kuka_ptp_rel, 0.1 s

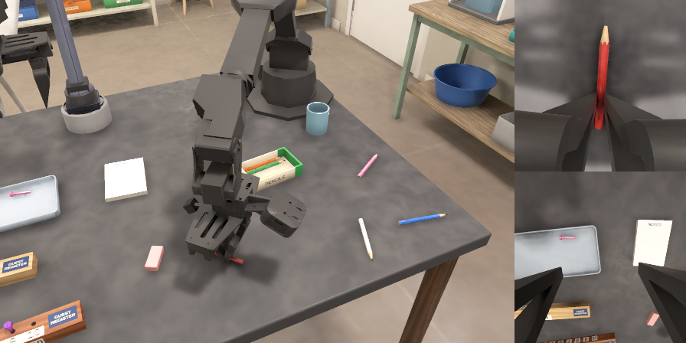R joints 66 16 77 2 86 64, 235 -62 183, -3 3 -100, -3 100 4, 66. L joints 33 39 72 0 69 80, 494 194 12, 0 1 -100, -74 67 0, 6. Camera 904 111 513, -74 24 -63, 32 95 -2

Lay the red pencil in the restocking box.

L: PTP_REL {A1 0.00, A2 -0.08, A3 0.02, A4 -0.03, A5 0.32, A6 -1.37}
L: GRIP(0.0)
